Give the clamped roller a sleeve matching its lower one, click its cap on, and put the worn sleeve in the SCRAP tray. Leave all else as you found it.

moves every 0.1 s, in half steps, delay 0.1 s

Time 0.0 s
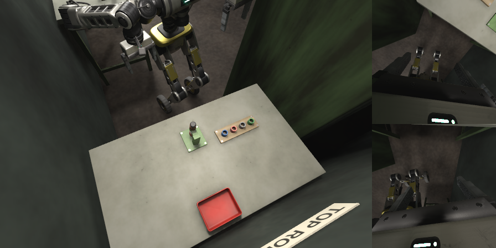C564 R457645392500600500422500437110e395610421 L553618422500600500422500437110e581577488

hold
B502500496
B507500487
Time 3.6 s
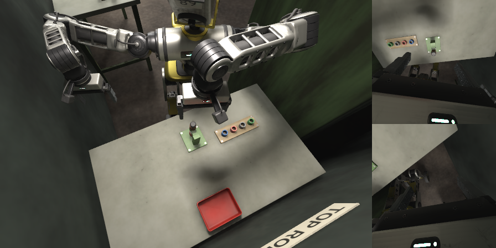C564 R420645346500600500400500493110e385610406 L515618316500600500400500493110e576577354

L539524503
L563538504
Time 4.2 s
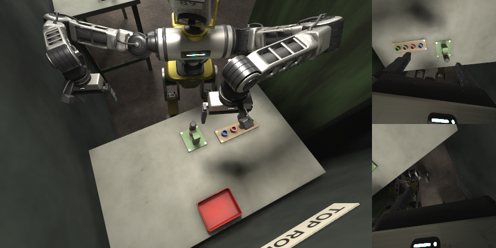C564 R420645346500600500400500493110e385610406 L536630318500600500400500493110e594581356

L591556507e577534527
L587552506e571536529
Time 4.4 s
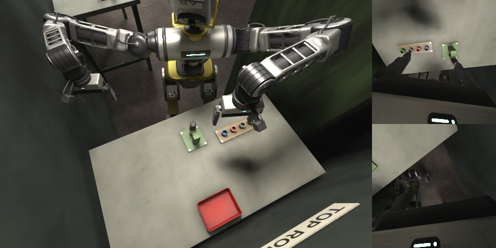C564 R420645346500600500400500493110e385610406 L546637319500600500400500493110e604584359

L579548509e563534529
L561538506
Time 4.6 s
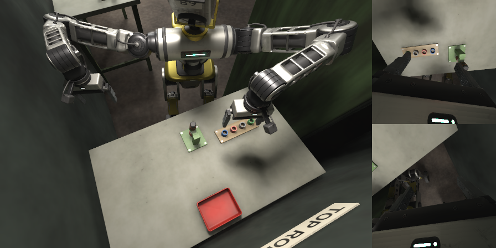C564 R420645346500600500400500493110e385610406 L555642320500600500400500493110e612588362

L539524503
L520510502
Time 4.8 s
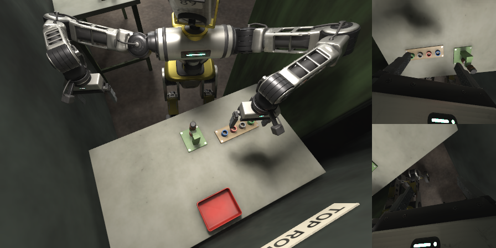C564 R420645346500600500400500493110e385610406 L561646320499600500400499493110e617591365

hold
L500500500
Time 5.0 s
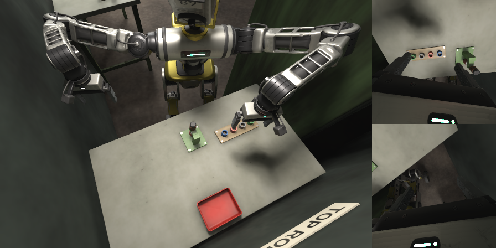C564 R420645346500600500400500493110e385610406 L563647320500600500400500493110e619593366

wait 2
R502502499
R507504496499502496500
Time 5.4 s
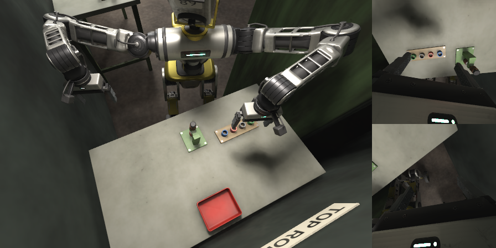C564 R420645346500600500400500493110e385610406 L563647320500600500400500493110e619592366

R513508489499502492500e495518487
R519512483500502487500e492532477
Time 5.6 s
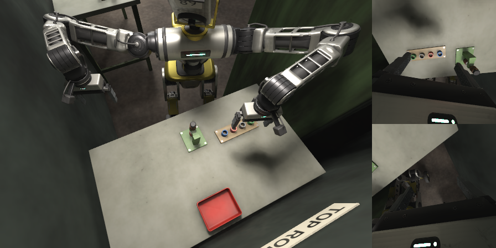C564 R420646346501600500400501494110e385610406 L563647320500600500400500493110e619592366

R526516478499504484500e494536470
R535518473500504481500e494538464
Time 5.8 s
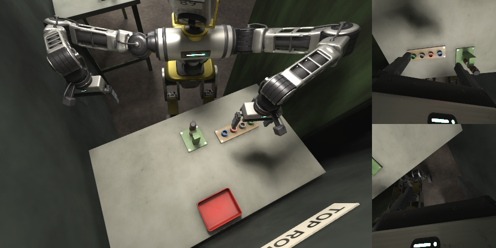C564 R422647344506600500400506494110e384614403 L563647320500600500400500493110e619593366

R547518469500504481500e496540453
R557518463501504478500e500544445
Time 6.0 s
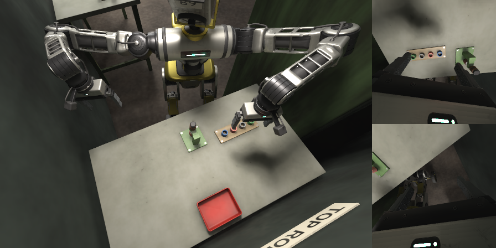C564 R426649341513599499401513496110e383618400 L563647320500600500400500493110e619592366

R567516462503502478500e505546435
R577514461503500478500e511542427 Le501498502
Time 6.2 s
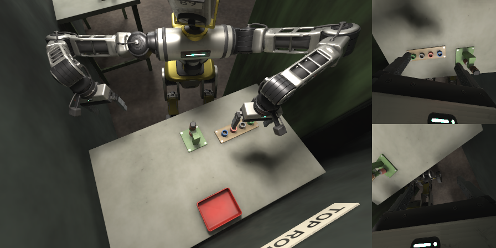C564 R432651337521598499402521498110e383623393 L563647320500600500400500493110e619593366

R588510461504498480500e517532420
R598502464507496483500e526524411
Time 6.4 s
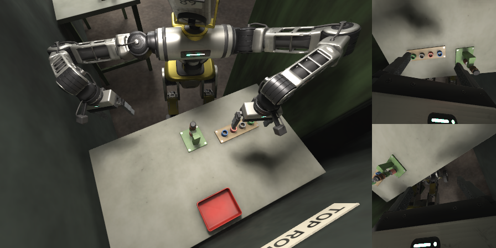C564 R441653333529596501404529498110e385628385 L563647320500600500400500493110e619592366

R603500469508494487500e538516402
R607496474506494492500e545506404
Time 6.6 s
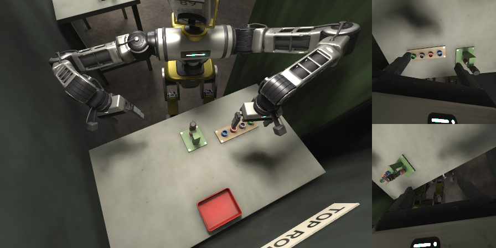C564 R451653329535594504406535498110e387631375 L563647320500600500400500493110e619592366

R611494483506494498500e554488405
R609492492507492502500e560478410
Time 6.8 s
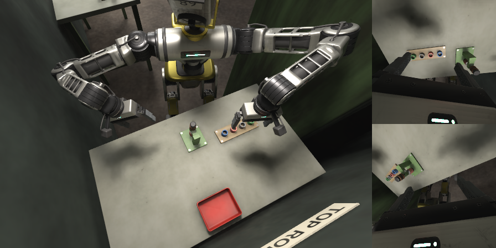C564 R463653326538592507408538496110e393632364 L563647320500600500400500493110e619592366

R605492498504492507500e564470417
R599494504502494512500e571460425 Le498498501
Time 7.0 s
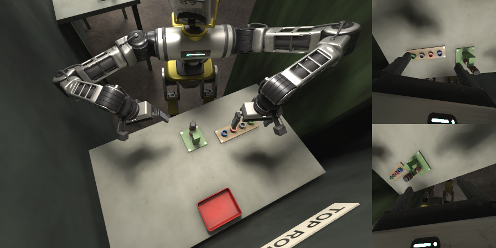C564 R476652325536592511407537494110e399629354 L563647320500600500400500493110e619592366

R592496509499496515500e572448437
R580500513498498518500e575448447
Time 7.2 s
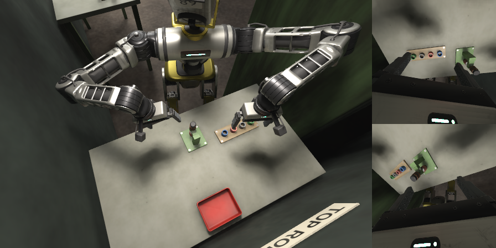C564 R487651325532594513406533493110e407625345 L563647320500600500400500493110e619592366

R570502514496498518500e572446458
R560506513492500520500e569446468
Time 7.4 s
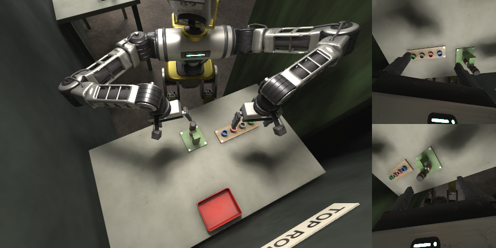C564 R496651327525596513404526491110e416619339 L563647320500600500400500493110e619592366

R550508510492502520500e566446477
R539510510491502518500e561452486
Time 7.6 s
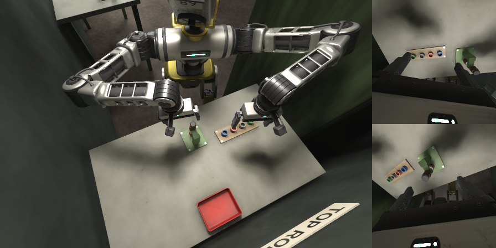C564 R503652328517598510402518491110e424613336 L563647320500600500400500493110e619592366

R530508507491502516500e552458493
R523506505490504514500e544460498
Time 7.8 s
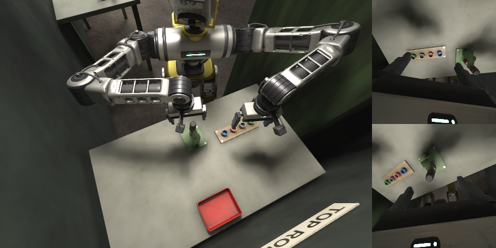C564 R507653329510599507401510491110e431607334 L563647320500600500400500493110e619592366

R518506502491504511500e535470498
R511506502494502508500e525480500
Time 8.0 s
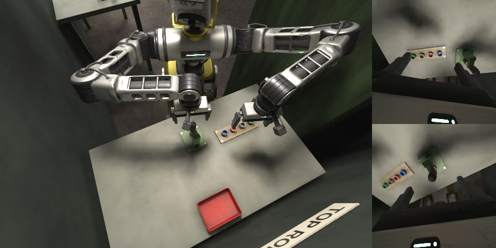C564 R510654330504600503400504492110e436603334 L563647320500600500400500493110e619592366

hold
R502500499
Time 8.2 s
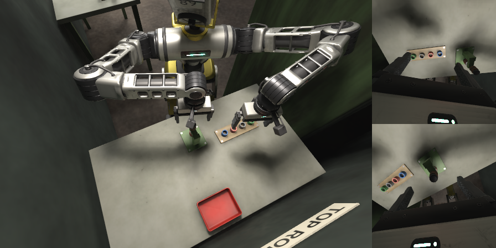C564 R511654330500600500400501493110e439600333 L563647320500600500400500493110e619592366

R502500499500500500500
hold
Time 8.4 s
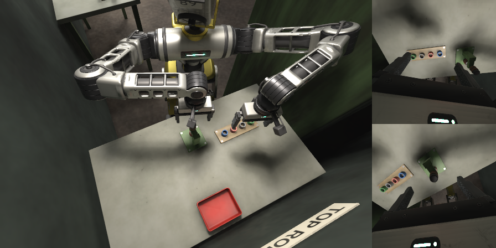C564 R511654330500600500400500493110e439600334 L563647320500600500400500493110e619592366

hold
R498512501500500500460
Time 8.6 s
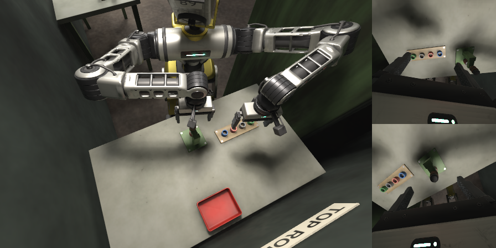C564 R512654330500600500400500493110e440600333 L563647320500600500400500493110e619592366

R498524501500500500460
R500530500500500500460
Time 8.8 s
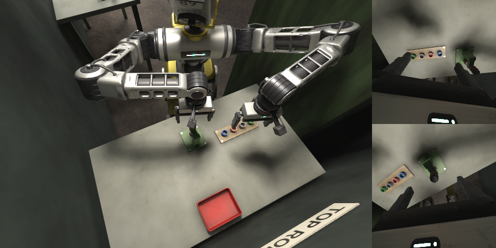C564 R512655330500600500400500493101e439601333 L563647320500600500400500493110e619592366

R501530502500500500479
R501530502
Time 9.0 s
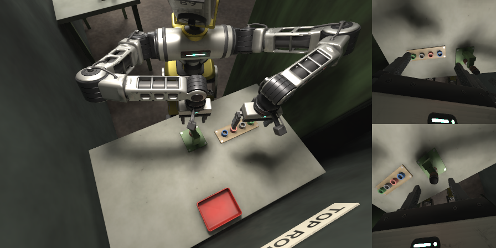C564 R511659330500600500400500493062e439602333 L563647320500600500400500493110e619592366

R500532500
R498528501
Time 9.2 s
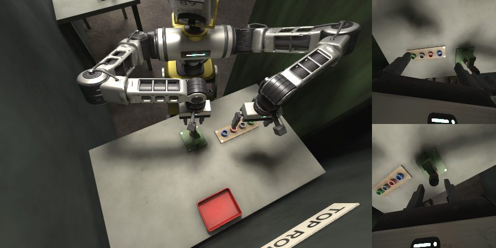C564 R512662330500600500400500493050e440604332 L563647320500600500400500493110e619592366

R498522501
R501514502
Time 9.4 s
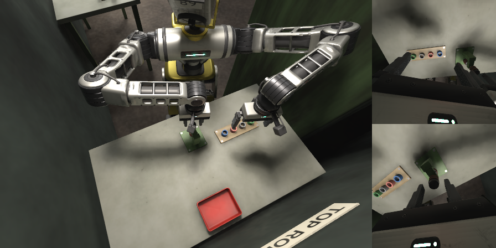C564 R511665330500600500400500493050e439605332 L563647320500600500400500493110e619592366

hold
R500500500
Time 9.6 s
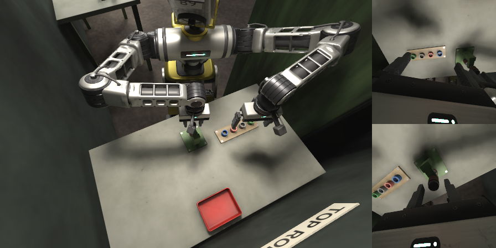C564 R511667331500600500400500493050e439606331 L563647320500600500400500493110e619592366

R499498498498500501460
R499498498498500501460
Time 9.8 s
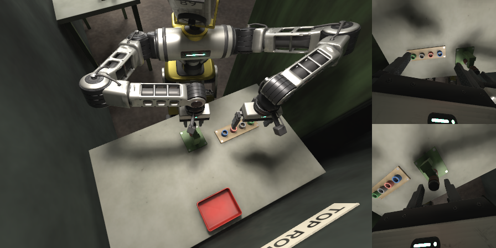C564 R512667331500600500400500493050e440606331 L563647320500600500400500493110e619592366

R500500500500500500460
R498500501500500500475
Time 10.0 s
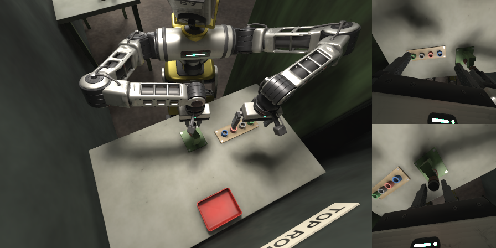C564 R512667330500600500400500493025e440606331 L563647320500600500400500493110e619592366

hold
hold
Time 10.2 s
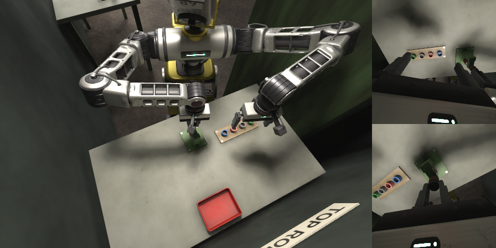C564 R512667330500600499400500493024e440606331 L563647320500600500400500493110e619592366

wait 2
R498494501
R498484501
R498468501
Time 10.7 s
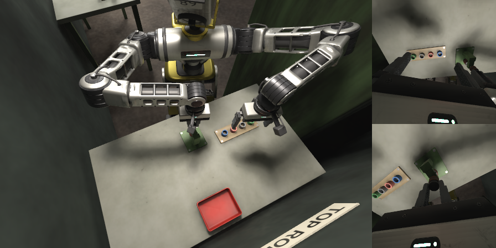C564 R512667330500600500400500493024e440606331 L563647320500600500400500493110e619592366

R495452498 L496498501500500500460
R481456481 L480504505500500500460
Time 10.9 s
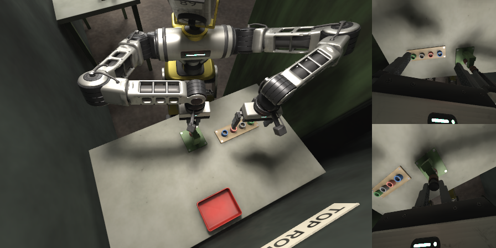C564 R511662330500600499400500493024e439605332 L563647320500600500400500493107e619592366

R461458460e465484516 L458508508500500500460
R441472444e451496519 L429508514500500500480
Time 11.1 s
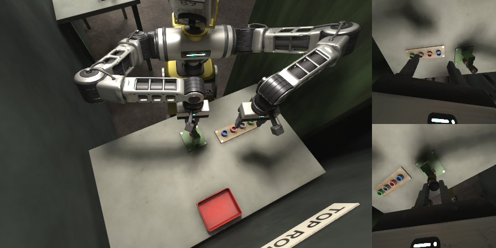C564 R508658328500600500400500493025e437603333 L560647321500600500400500493070e618592365

R429490434e447510518 L407510519
R424498427 L397514520
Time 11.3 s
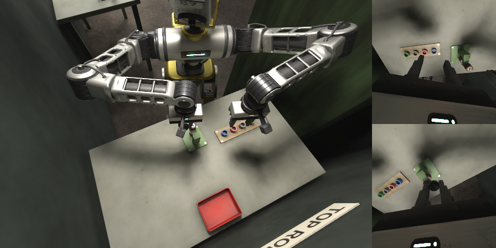C564 R501655321500600500400500493024e432602335 L551648323500600500400500493050e614590362

R424498427 L395514519
R427498430 L393514522
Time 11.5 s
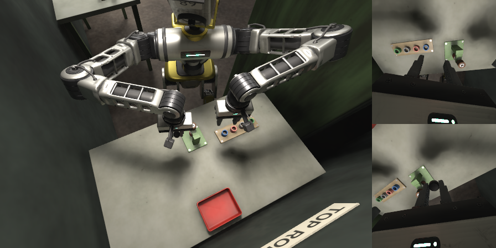C564 R493655313500600500400500493024e426604337 L539650325500600500400500493050e606588357

R434498436 L395518521500500500500e414486466
R450500452 L407532517e416492470
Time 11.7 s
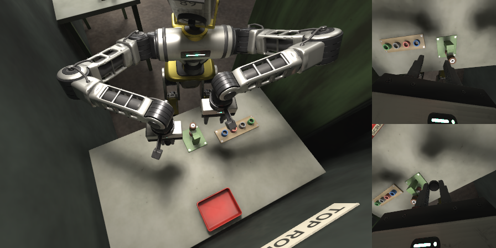C564 R485655305500600500400500493024e422606338 L528652327500600500400500493050e597587353

R466500469 L420542515
R484500484 L447542512
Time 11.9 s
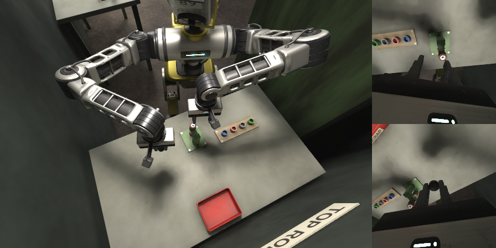C564 R480655301500600500400500493024e420607339 L518656329501600500400501493050e587586349

L470534506
L488520502
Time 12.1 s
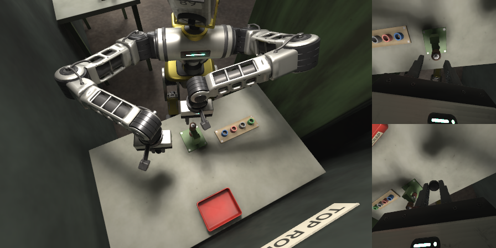C564 R479655299500600500400500493024e419607340 L513660330501600500400501493050e581587347

L496506501
hold
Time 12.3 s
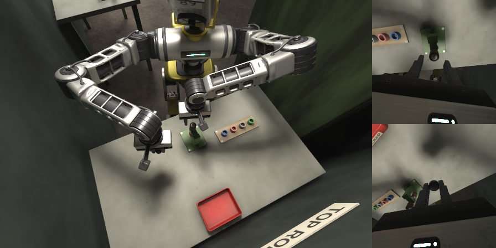C564 R479655299500600500400500493024e419607340 L512662330500600500400500493050e579588346

hold
L500514500
L500530500
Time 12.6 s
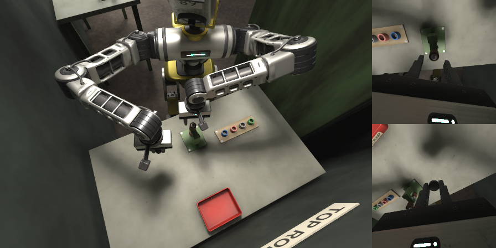C564 R479655299500600499400500493024e419607340 L512662331500600500400500493050e579588346

L500538500
L500540500
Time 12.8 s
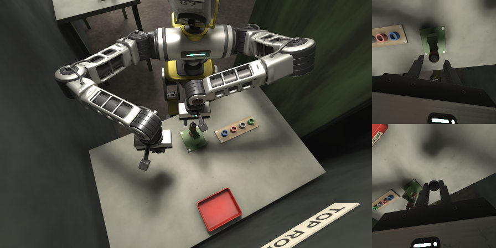C564 R479655299500600499400500493024e419607340 L511665331500600500400500493050e579590345

L500536500
L500528500e496508495
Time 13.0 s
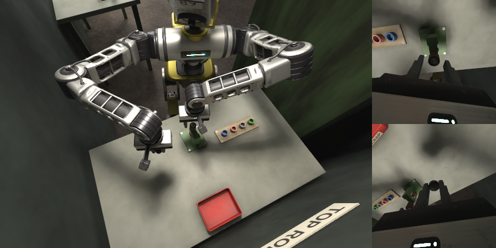C564 R479655299500600499400500493024e419607340 L511669331500600500400500493050e579591343

L501516502e497502499
Le500500500
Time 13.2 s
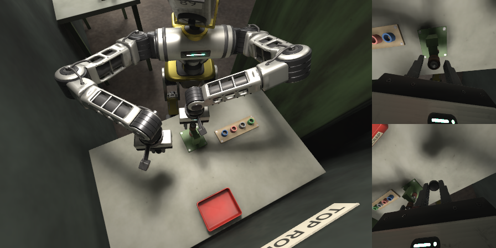C564 R479655299500600499400500493024e419607340 L511672330500600500400500493050e578593343

hold
L499500498500500500460
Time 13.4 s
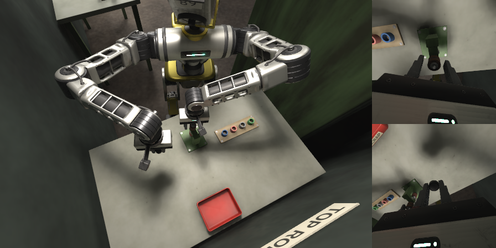C564 R479655299500600500400500493024e419607340 L512673331500600500400500493050e578593343

L499500498500500500460
L500500500500500500465
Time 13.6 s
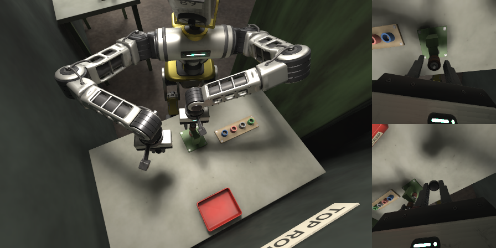C564 R479655299500600499400500493024e419607340 L512673331500600500400500493035e578593343

hold
hold
hold
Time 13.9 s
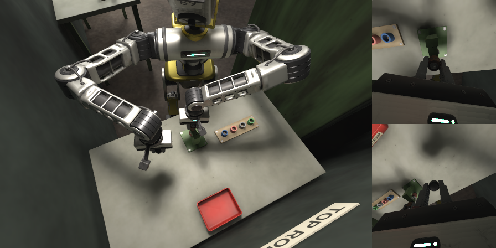C564 R479655299500600499400500493024e419607340 L512673331500600500400500493027e578593343

L500480500
L500460500
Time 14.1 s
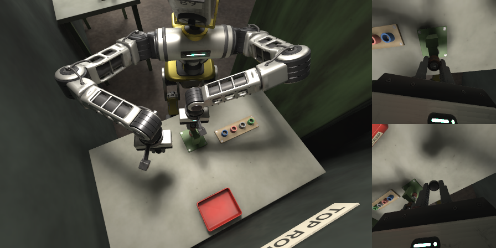C564 R479655299500600500400500493024e419607340 L512673331500600500400500493027e578593343

L501444497
L505438490e510474518
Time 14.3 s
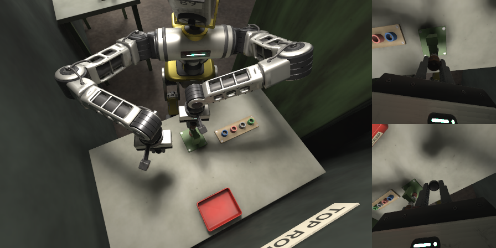C564 R479655299500600500400500493024e419607340 L512667331500600500400500493027e579591344

L514452455492502501500e513482514
L525476419484506501500e516498505
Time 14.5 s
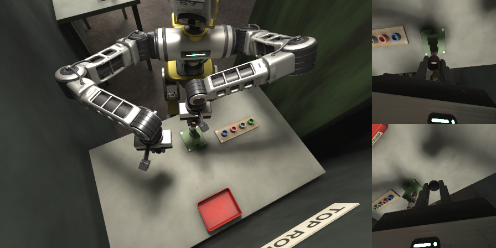C564 R479655299500600500400500493024e419607340 L512660328500600499400500493027e580588346

L533498400481506500500e518510496
L536510395481506500500e514518491
